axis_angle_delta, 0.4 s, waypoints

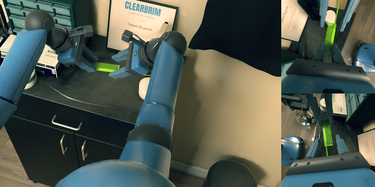R 692 -13 175, 4 73 -68, 95 18 26, 50. L 677 63 176, 33 -47 -82, -94 -20 -26, 27. Camera 14 -237 935, 61 12 -78, 28 -96 6

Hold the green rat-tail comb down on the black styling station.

right position: 0.0 0.0 0.0; gripper: 0.0
left position: 0.0 0.0 0.0; gripper: 0.0
